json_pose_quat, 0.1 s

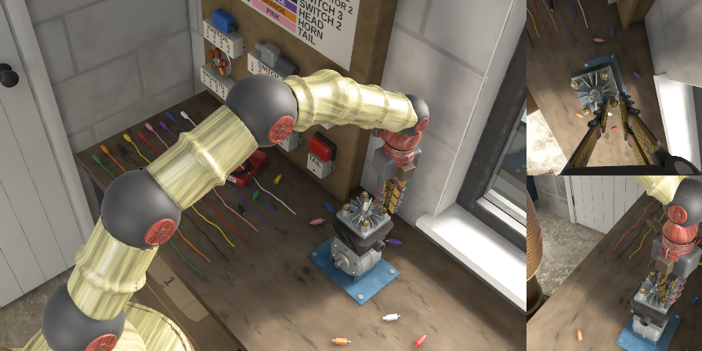R 623 -409 257, 1 0 -100, 70 -71 1, 20. Base. Camera -320 -410 1306, 65 21 -73, 32 -95 2
{"arm": {"position": [0.623, -0.409, 0.257], "rotation": [0.002, 0.926, 0.378, 0.004], "gripper": 0.020}, "base": [0.000, 0.000, 0.000]}

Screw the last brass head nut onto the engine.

{"arm": {"position": [0.622, -0.408, 0.257], "rotation": [0.002, 0.806, 0.592, 0.003]}}
